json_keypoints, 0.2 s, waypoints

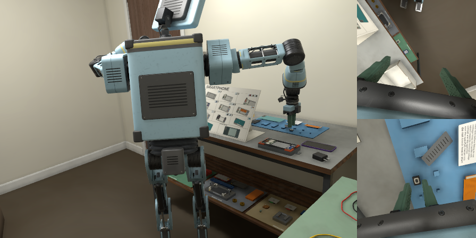R 203 -659 48, 2 0 -100, 69 -73 1, 25. L 400 163 364, 0 0 -100, 0 100 0, 110. Base. Camera -1404 -126 613, 96 7 -29, 4 -100 -9
{"right": {"points": [201.6, -658.5, 168.2, 188.1, -642.3, 47.9, 218.9, -675.0, 48.4]}, "left": {"points": [400.6, 163.5, 484.2, 400.3, 228.2, 364.1, 400.4, 98.2, 364.4]}, "base": [0.0, 0.0, 0.000]}

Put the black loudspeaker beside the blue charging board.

{"right": {"points": [200.9, -659.1, 157.2, 187.3, -642.9, 36.9, 218.2, -675.7, 37.4]}, "left": {"points": [400.6, 163.4, 484.1, 400.3, 228.1, 364.0, 400.4, 98.1, 364.3]}}
